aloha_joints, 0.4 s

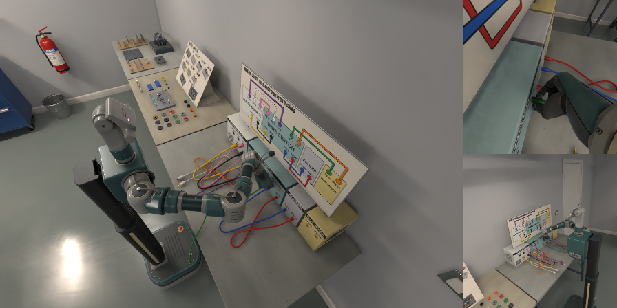R joints 89 37 -104 85 -123 85 -18, 664 -212 978, 49 16 -86, -10 -97 -23, 2, tips 16 36 124, 15 61 126, 7 45 62, -10 44 56, -22 42 50. Torso joints 751. Base. Camera 157 -684 1979, 32 57 -76, 88 -48 1
[1.560, 0.645, -1.815, 1.490, -2.146, 1.487, -0.308, 0.02, 0.016, 0.036, 0.124, 0.015, 0.061, 0.126, 0.007, 0.045, 0.062, -0.010, 0.044, 0.056, -0.022, 0.042, 0.050, 0.751, 0.000, 0.000, 0.000]

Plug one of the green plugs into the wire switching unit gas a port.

[1.569, 0.657, -1.812, 1.520, -2.144, 1.501, -0.296, 0.07, 0.016, 0.031, 0.123, 0.015, 0.066, 0.125, 0.007, 0.045, 0.063, -0.010, 0.043, 0.056, -0.022, 0.042, 0.051, 0.751, 0.000, 0.000, 0.000]
